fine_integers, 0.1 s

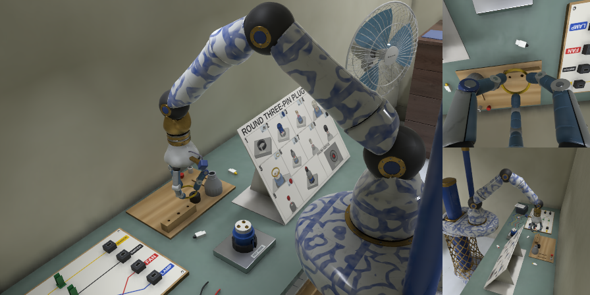R 554 110 130, 1 1 -100, 62 79 1, 41, tips 0 -27 146, 25 14 146, -26 14 146. Base. Camera -148 714 795, 58 -63 -51, -76 -64 -8
55417,10962,13044,10203,29622,138,4076,0,-2748,14565,2460,1363,14625,-2598,1407,14605,0,0,0

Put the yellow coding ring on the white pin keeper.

49335,10703,13377,10533,29568,-34,2616,0,-2133,14351,1542,877,14276,-1750,1005,14332,13,-11,0
